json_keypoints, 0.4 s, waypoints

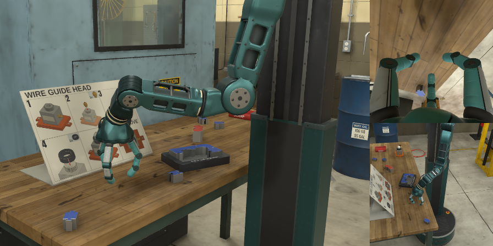R 329 -293 73, -2 0 -100, 6 100 0, 56, tips 0 -36 152, 31 18 152, -32 19 152. Base. Camera 1013 488 460, -76 -61 -23, -63 78 2
{"arm": {"points": [331.4, -293.6, 193.4, 326.7, -331.3, 73.3, 331.2, -255.1, 73.5], "thumb": [0.0, -36.2, 152.4], "index": [31.2, 18.0, 152.1], "middle": [-32.2, 18.6, 152.4]}, "base": [0.0, 0.0, 0.000]}

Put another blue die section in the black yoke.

{"arm": {"points": [496.5, -255.3, 185.6, 504.8, -292.7, 65.6, 488.0, -218.0, 65.6], "index": [31.4, 18.2, 152.2], "middle": [-32.8, 18.3, 152.4]}}
